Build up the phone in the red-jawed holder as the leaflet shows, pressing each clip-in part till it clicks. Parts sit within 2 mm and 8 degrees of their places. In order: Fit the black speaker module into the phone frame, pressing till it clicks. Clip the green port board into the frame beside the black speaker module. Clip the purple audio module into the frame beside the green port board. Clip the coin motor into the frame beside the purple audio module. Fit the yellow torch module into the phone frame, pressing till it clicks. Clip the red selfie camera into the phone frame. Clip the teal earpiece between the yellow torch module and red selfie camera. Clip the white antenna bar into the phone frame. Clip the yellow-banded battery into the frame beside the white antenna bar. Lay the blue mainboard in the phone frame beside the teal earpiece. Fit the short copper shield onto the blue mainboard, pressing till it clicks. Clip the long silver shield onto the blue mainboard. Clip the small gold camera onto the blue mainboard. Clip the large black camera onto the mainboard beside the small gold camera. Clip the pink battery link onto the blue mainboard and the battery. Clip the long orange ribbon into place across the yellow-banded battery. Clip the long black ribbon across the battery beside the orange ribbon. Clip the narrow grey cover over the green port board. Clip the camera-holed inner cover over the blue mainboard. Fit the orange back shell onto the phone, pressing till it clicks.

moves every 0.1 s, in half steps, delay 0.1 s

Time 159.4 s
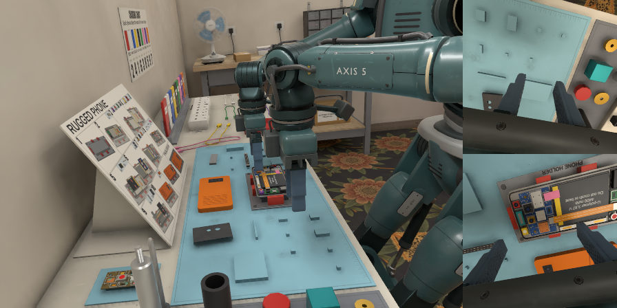C521 R507590469500600500502500400104e535536539 L519575383500600500501500400040e571517329

R483504616
R483508608
R490526575
R494540538
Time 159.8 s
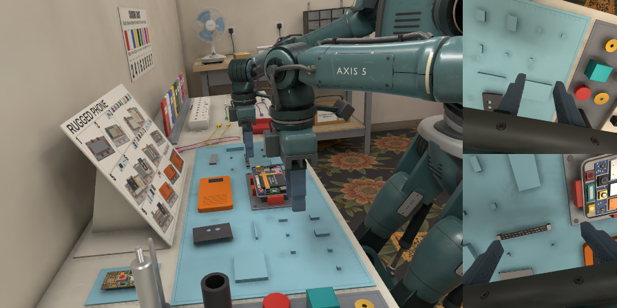C521 R503591497501600500502500400110e546533559 L519575383500600500501500400040e571517329

R498528512
R499510502
hold
R500500500
